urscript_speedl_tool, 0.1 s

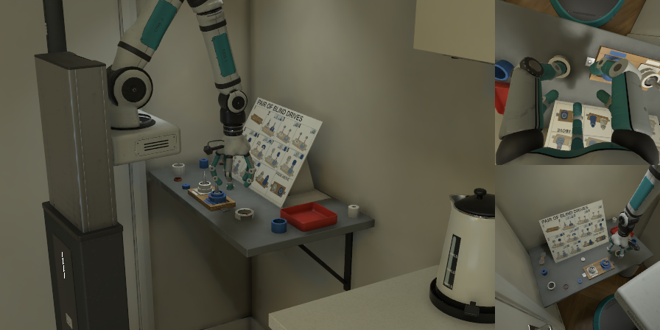R -47 685 1953, 0 100 1, 22 -1 97, 71, tips 0 -43 146, 41 -13 146, 26 35 147, -26 35 146, -42 -14 147. Base. Camera 792, 0 31 95, 100 1 0

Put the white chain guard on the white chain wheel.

speedl(in_tool([-0.116, -0.087, 0.145, 0.00, 0.00, 0.00]), a=5)
rq_move(140)
set_thumb([0.000, 0.000, 0.000])
set_index([0.000, 0.000, 0.000])
set_middle([0.000, 0.000, 0.000])
set_ring([0.000, 0.000, 0.000])
set_little([0.000, 0.000, 0.000])
set_base([0.000, 0.000, 0.00])
